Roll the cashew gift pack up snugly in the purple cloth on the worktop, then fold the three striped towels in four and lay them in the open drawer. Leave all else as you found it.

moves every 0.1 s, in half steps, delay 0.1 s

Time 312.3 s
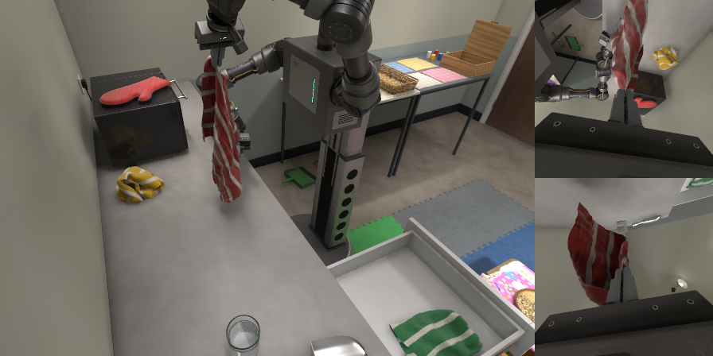C539 R478663483511514402599505512002e439644606 L470575472478585548409500458003e550538449

R515476548516474474500 L510516466
R515476548517474476500e481432534 L511516463
R510472548519478480500 L512518465
R505464547518482487500 L513520467
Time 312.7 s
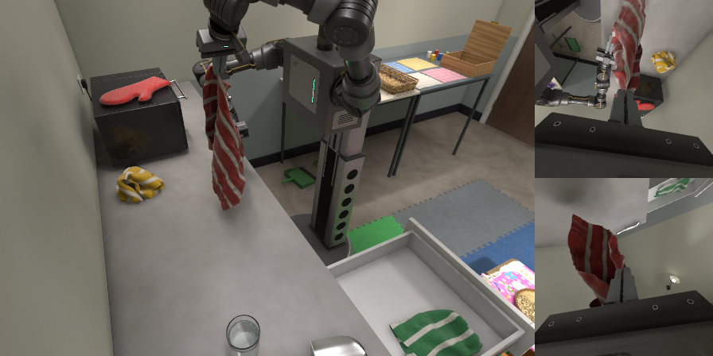C539 R481659491527520406596489525002e435632614 L472577466478585548409500458003e551539446

R498454546518488496500 L514526466
R490444543518494505500 L515528468
R483436542519498511500 L518530469
R482432540519500515500 L518530469
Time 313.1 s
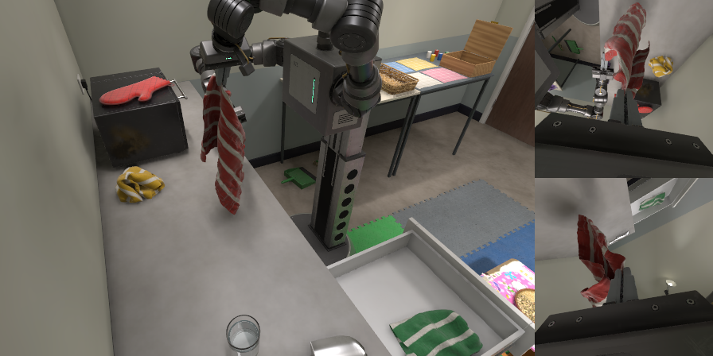C539 R480650501538531413592479533002e433617620 L474583459478585548409500458003e554542441

R480432541517500516500 L518530469
R478432542518500518500e514394533 L518532469
R477432543518500518500e522392531 L518534469
R477430540518500518500 L517534471
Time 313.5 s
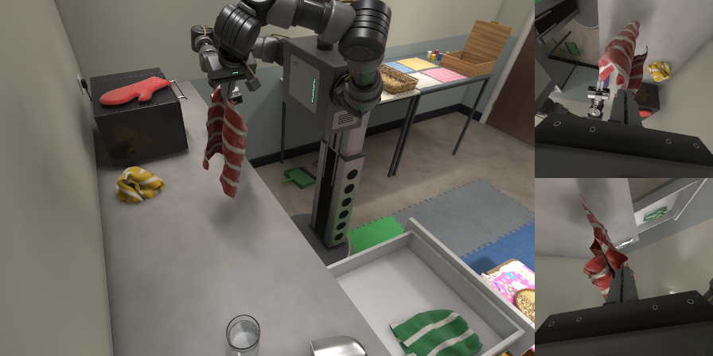C539 R476636509534545417594485530002e434597627 L478589452478585548409500458003e558545436

R480430537517502516500 L517534471
R481430529517502516500 L518534473
R483430515520500517500 L519538480503500501500
R486428498520498519500 L519542484
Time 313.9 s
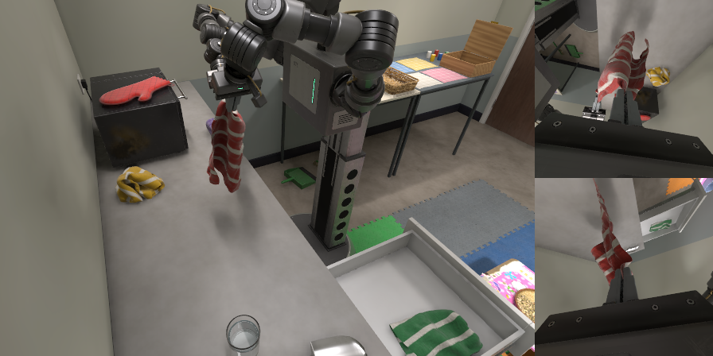C539 R472622517527558423596493528002e440578632 L481596447478585548409500458003e561549431

R490426480521498521500 L519548488504500503500e530534465
R491426469521500521500 L520552490505500502500e530536465
R491426464519500520500 L520552495
R490426467519498520500 L518550496505500502500
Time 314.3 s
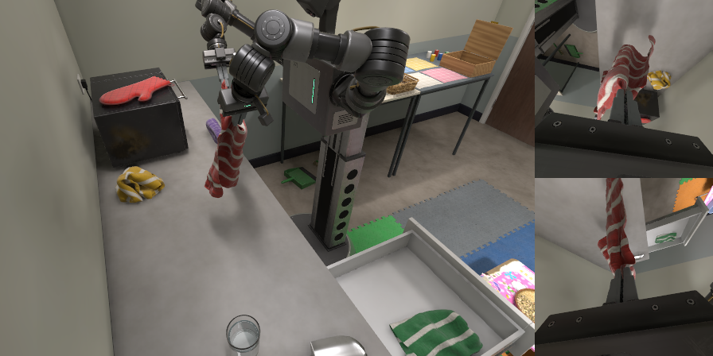C539 R469608515519572433596501528002e448560624 L485605444477584550409500458003e567556424

R489426468519498520500e567418436 L517550498
R490424467519498520500e576420433 L516552501505500502500
R494428461518500518500 L516552505506500504500
R498432456515500517500 L514554511508500503500
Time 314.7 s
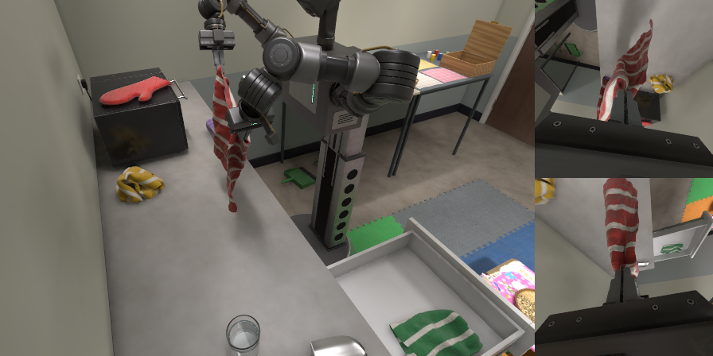C539 R467593508510582443595510530002e461544612 L488616444476582552409500458003e571564418

R501434448512498514500 L512556519509500505500
R503438447511498513500 L507556528509500505500
R501448453509500509500 L505550529509500505500
R502456459506500508500 L504542527508500503500
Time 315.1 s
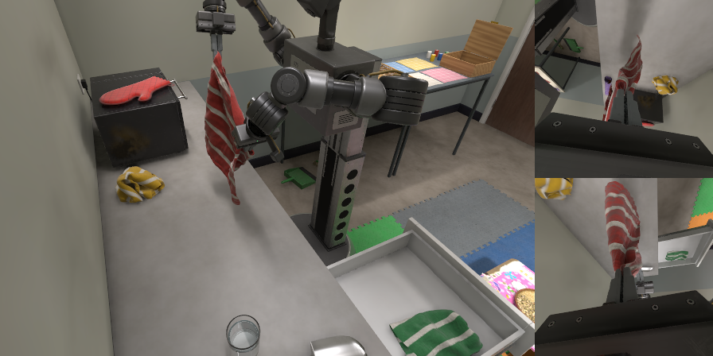C539 R467581499503587451593515532002e476535596 L490626446474579556409500458003e576575412

R501468470504500507500 L503532521506500504500
R501476479503498505500 L503522514504500503500
R499486489 L502512508
L500506504
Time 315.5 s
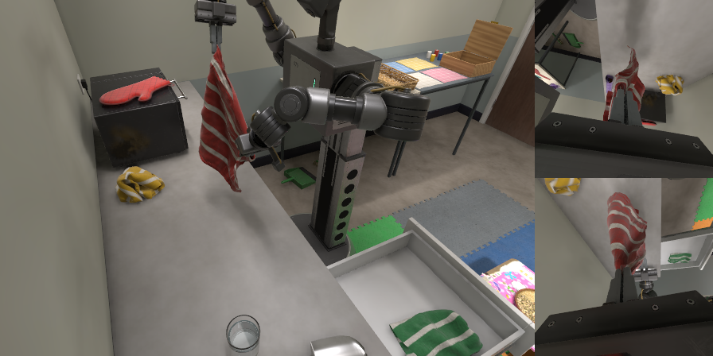C539 R468573491498589455592518534002e487532584 L491634451472575560409500458003e578581410

hold
hold
hold
hold
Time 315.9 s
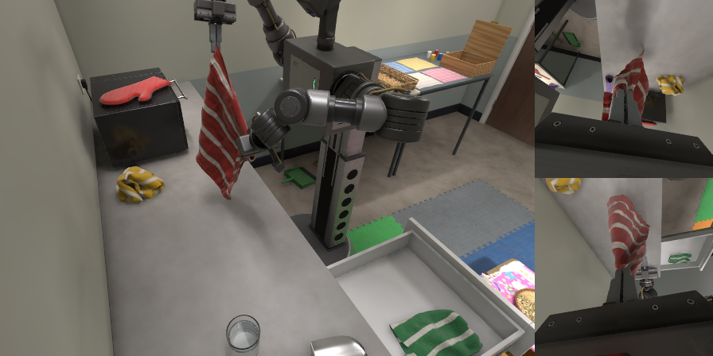C539 R468572490498589455592519534002e488532583 L491634452472575560409500458003e578581409

hold
hold
hold
L496502506500500500537
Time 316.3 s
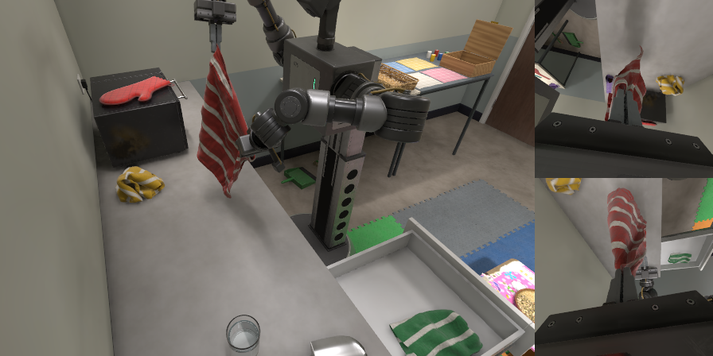C539 R468572490498589455592519534002e488532583 L491634452472575560409500458003e578581409

L493504512e492496502
L489506514503500501500e492496502
R501498502 L488504508505500502500e497500499
L497500486509500505500e509512496
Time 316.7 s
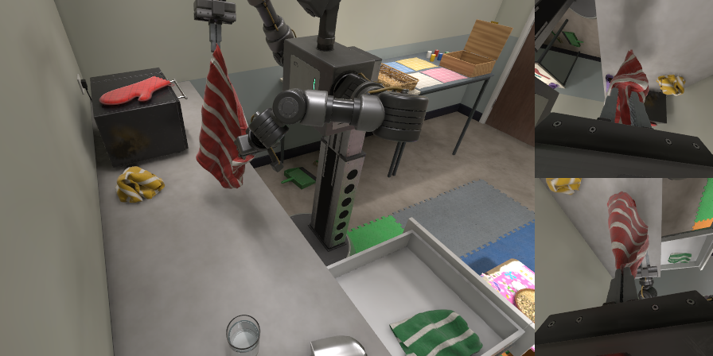C539 R468572490498589455592519534002e488532584 L490635454472574561409500458029e577581410

L508496462512500505500
L515500448514500506500
L515506448515500508500
L514514451515500508500
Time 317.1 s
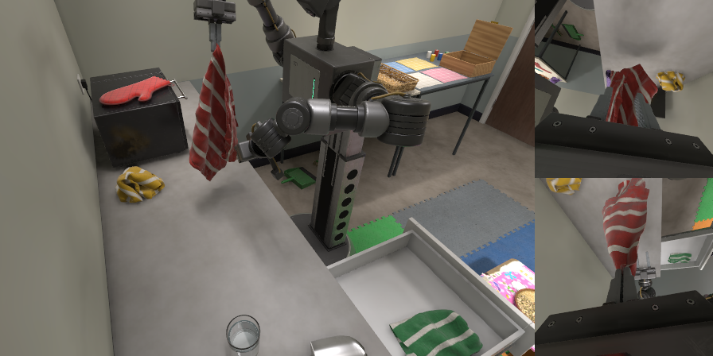C539 R468572491498589455592519534002e488532584 L491635448470568566409501458040e580584408

L513520454514500506500
L513522454514500506500e510534493
L514526455514500506500
L511532463514500506500
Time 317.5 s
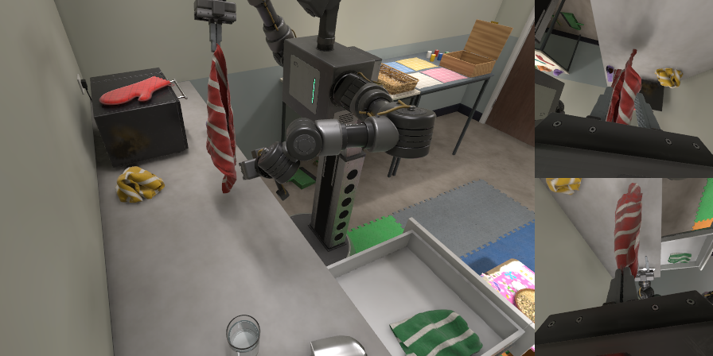C539 R468572491498589455592519534002e488532584 L493639438466559573409500458040e583590407

L507540474515500508500
L503548487515500508500
L498552501514500506500
L495554509514500506500
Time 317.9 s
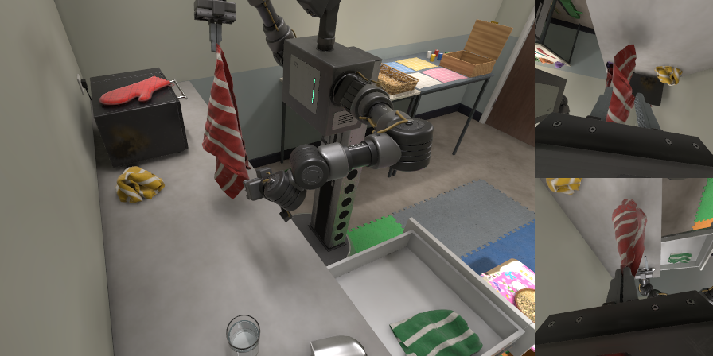C539 R468572490498589455592519534002e488532584 L495646432464550579409500458040e584597405

L495554509514500506500
L497554508514500506500
L499552507512498507500
L498546505512498505500
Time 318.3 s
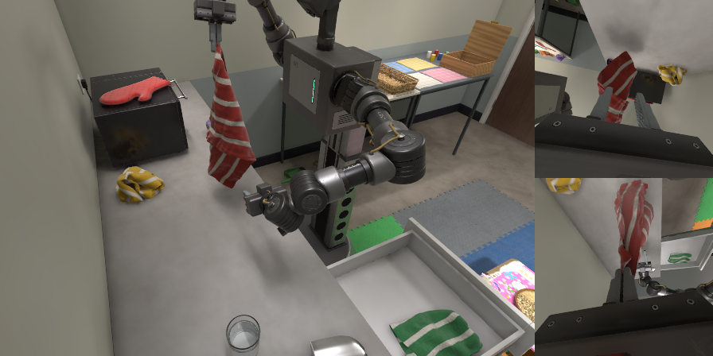C539 R468572491498589455592519534002e488532584 L494657434462540584409500459040e583606405

L498540505509500505500
L498530505508500503500
L497520504506500504500
L499510503
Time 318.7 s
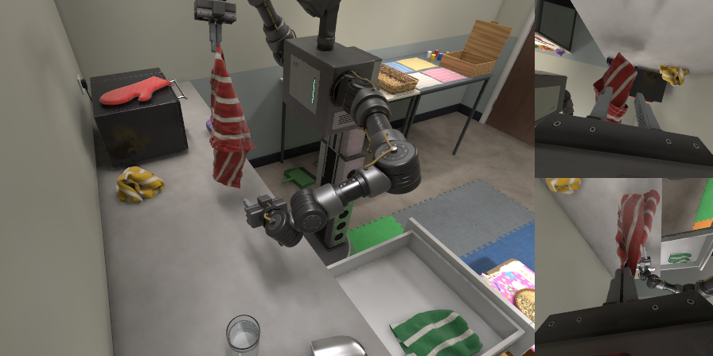C539 R468572490498589455592519534002e488532584 L494666435461533586409500458040e582612404

hold
hold
hold
hold
